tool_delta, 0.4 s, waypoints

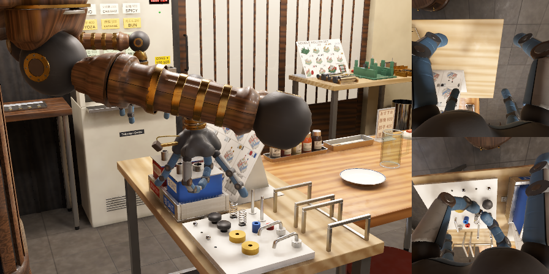R -28 517 1208, 4 100 -2, 43 0 90, 9, tips 0 -15 163, 132 0 169, 0 14 163, -132 0 168. L -255 445 1820, 1 100 -1, -93 1 36, 176, tips 0 98 179, 97 0 179, 0 -98 179, -98 0 179. Base. Camera 639, -1 29 96, 100 2 0

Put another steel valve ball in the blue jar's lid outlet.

R586583459499503499491t500502499i506500495m500496498r500500500 L500500500500500500501t500500500i500500500m501499500r500501500 B500500500
